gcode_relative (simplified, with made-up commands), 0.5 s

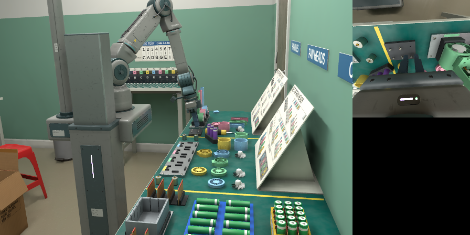R 310 -317 843, 1 -22 -97, 100 3 0, 16. Base. Camera -1285 -548 1285, 95 20 -24, 20 -98 -4

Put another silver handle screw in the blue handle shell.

G91 G1 X0.4 Y-3.2 Z-14.0
